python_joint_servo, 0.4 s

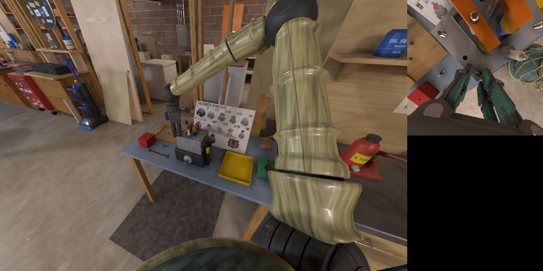R joints 140 30 25 105 -50 -55 -32, 736 -253 215, 0 0 -100, -93 36 -1, 22. Torso joints 602. Base. Head -32 38. Camera 123 -48 683, 67 -42 -62, -53 -85 0
arm.servo_j([2.446, 0.526, 0.443, 1.825, -0.865, -0.965, -0.564])
arm.gripper.move(0.022)
torso.move(0.602)
base.move(0.000, 0.000, 0.000)
head.move(-0.560, 0.663)

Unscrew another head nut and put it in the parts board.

arm.servo_j([2.499, 0.375, 0.266, 1.796, -0.626, -0.858, 0.212])
head.move(-0.557, 0.662)
